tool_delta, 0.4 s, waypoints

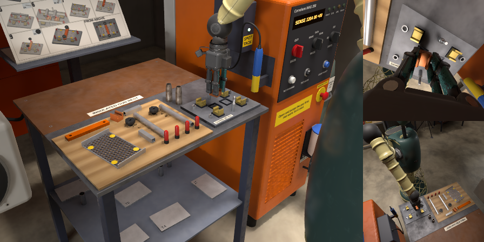R 124 557 1166, -1 100 -1, 65 1 76, 30. Camera 646, 0 52 86, 100 1 0

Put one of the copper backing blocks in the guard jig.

R482551523499500519471
